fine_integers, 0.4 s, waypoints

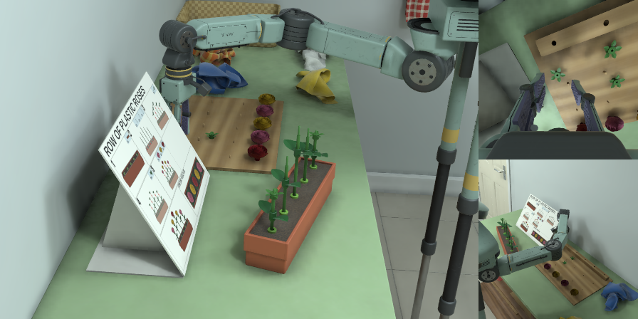R 840 113 82, 0 0 -100, -37 -93 0, 48. Base. Camera 603 1711 806, 5 -89 -44, -100 -7 3
84048,11343,8229,30842,-5842,-50,4813,0,0,0

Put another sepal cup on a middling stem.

84129,11298,3227,30854,-5852,-50,4811,-7,-1,0
